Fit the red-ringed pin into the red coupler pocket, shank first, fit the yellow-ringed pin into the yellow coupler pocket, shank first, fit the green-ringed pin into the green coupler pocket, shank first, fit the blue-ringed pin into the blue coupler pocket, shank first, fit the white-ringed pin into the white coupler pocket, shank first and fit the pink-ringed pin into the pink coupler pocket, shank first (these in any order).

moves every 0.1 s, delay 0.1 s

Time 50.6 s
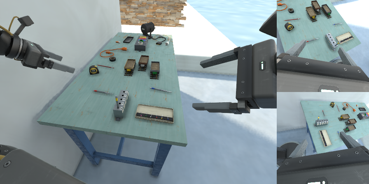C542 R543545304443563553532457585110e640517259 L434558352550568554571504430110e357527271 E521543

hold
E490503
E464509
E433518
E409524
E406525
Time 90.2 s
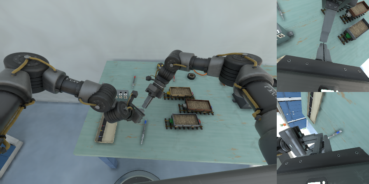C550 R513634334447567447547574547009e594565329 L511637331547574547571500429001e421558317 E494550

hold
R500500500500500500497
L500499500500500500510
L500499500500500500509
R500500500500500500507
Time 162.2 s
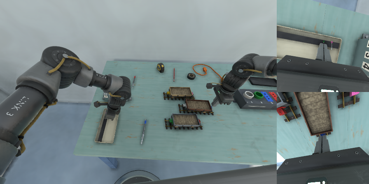C550 R619648348500600500508500600001e641547301 L458661334460592503508500600001e445555319 E494550

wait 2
R499502500 L500499500
R499503500 L500497500
R500505500 L500493500
R500504500 L500491500
L500492500
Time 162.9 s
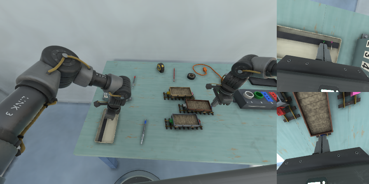C550 R619649348500600500508500600001e641548301 L458660334460592503508500600001e445555319 E494550

hold
hold
hold
R500504500 L500495500
R500507500 L500490500
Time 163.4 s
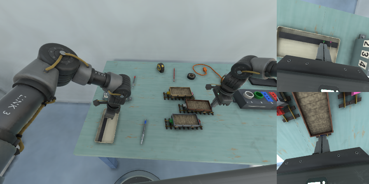C550 R619650348500600500508500600001e641548301 L458658334460592503508500600001e444553319 E494550

R500509500 L500487500
R500507500 L499490500
R500505500 L499494500
hold
L500499499
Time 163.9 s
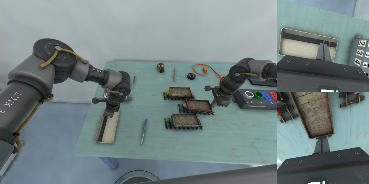C550 R619653348500600500508500600002e640550302 L458654334460592503508500600001e443550320 E494550

hold
hold
R500501500500500500510
R500501500500500500508
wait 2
R500493500 L501499500500502499500
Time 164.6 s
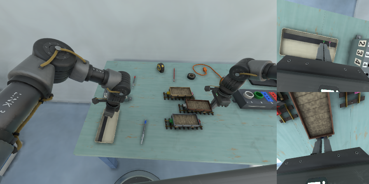C550 R619653348500600500508500600009e641550302 L458654334460592503508500600001e443550319 E494550

R500481500 L502496500500506498500
R488471499498502501500 L504494500500511495500
R467468496493507504500e489483511 L507492500501515494500
R447474494488510506500e476487524 L511492499501518492500
R437480494485512506500 L512493499501520492500
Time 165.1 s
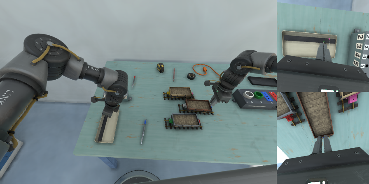C550 R611643347497600495513505599009e640545303 L460651334467594509523498597001e439547320 E494550

R433485494484513507500 L514493499502521493500
R433488493484513507500 L515494499503521493500e492490499
R433489493485513507500 L516495498503520494500e492490499
R433490493486512507500 L515495498504520494500e492493499
R432491493486512507500 L515495497504520495500e491495499
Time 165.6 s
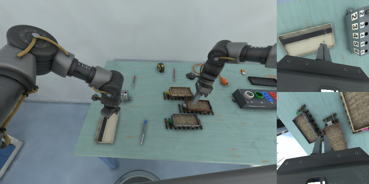C550 R584637344485596475529528591009e625544315 L466648334481596520550492586001e435541319 E494550

R432491493485513508500 L515496498505521495500e491497499
R432492493485513508500 L516495498506521495500e491497499
R433493493485513508500 L516496498506520495500e491498499
R433493493486512507500 L516495498507520496500
R432493493486513507500 L515496498507520497500
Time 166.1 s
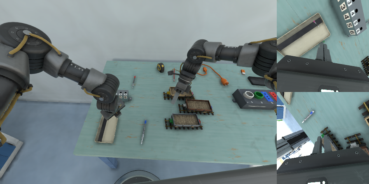C550 R549633341466584457543555572009e611549324 L475646332499594533576479561001e431539319 E494550

R432495493486513507500 L515496498508520497500
R432497492485513508500 L516496498509520497500
R440499492488511507500 L517496498509520497500e488510500
R454502492492507505500 L516496498510519498500e483516498
R472503494 L516496498510519498500e481518499
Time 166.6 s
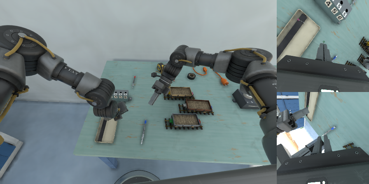C550 R519631337449569448548573549009e597560329 L482644332515589543590470530001e427541318 E494550

R487503496499501501500 L516495498511519499500e483517499
R496501499500501500500 L516495498511518499500
L516495498512518499500
L517496498513518499500
L516496498513517499500
